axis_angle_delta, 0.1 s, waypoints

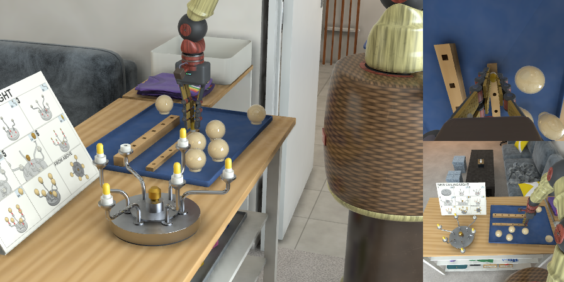R 549 -260 909, 0 0 -100, -93 37 0, 12. Base. Camera 436 1673 1602, 3 -93 -36, -100 -3 0

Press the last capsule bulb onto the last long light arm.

position: 0.1 0.4 3.3; rotation: 0.75 -0.08 0.66 0.5; gripper: 0.0
base: 0.1 0.0 0.0
